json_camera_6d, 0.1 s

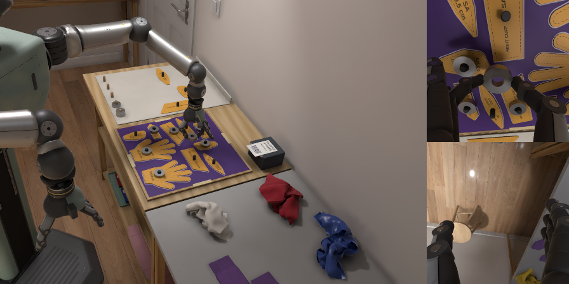R -363 222 1032, -10 77 63, 75 -36 55, 126, tips 0 -75 145, 23 74 147, 0 74 147, -23 74 147. L -91 -31 1785, -10 77 63, -97 8 -25, 36, tips 0 27 145, 23 -84 143, 0 -26 147, -23 -78 145. Base. Camera 1197, 10 -77 -63
{"right": {"position": [-0.363, 0.222, 1.032], "rotation": [-0.653, -0.529, 0.542, 0.751, -0.359, 0.554], "gripper": 0.126, "thumb": [0.000, -0.075, 0.145], "index": [0.023, 0.074, 0.147], "middle": [0.000, 0.074, 0.147], "ring": [-0.023, 0.074, 0.147]}, "left": {"position": [-0.091, -0.031, 1.785], "rotation": [0.239, 0.635, -0.735, -0.966, 0.078, -0.248], "gripper": 0.036, "thumb": [0.000, 0.027, 0.145], "index": [0.023, -0.084, 0.143], "middle": [0.000, -0.026, 0.147], "ring": [-0.023, -0.078, 0.145]}, "base": [0.000, 0.000, 0.000]}

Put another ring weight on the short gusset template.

{"right": {"position": [-0.363, 0.222, 1.032], "rotation": [-0.653, -0.529, 0.542, 0.751, -0.359, 0.554], "gripper": 0.126, "thumb": [0.000, -0.075, 0.145], "index": [0.023, 0.074, 0.147], "middle": [0.000, 0.074, 0.147], "ring": [-0.023, 0.074, 0.147]}, "left": {"position": [-0.047, -0.004, 1.758], "rotation": [0.239, 0.634, -0.736, -0.966, 0.081, -0.244], "gripper": 0.021, "thumb": [0.000, 0.015, 0.142], "index": [0.023, -0.088, 0.140], "middle": [0.000, -0.006, 0.140], "ring": [-0.023, -0.078, 0.145]}, "base": [0.000, 0.000, 0.000]}
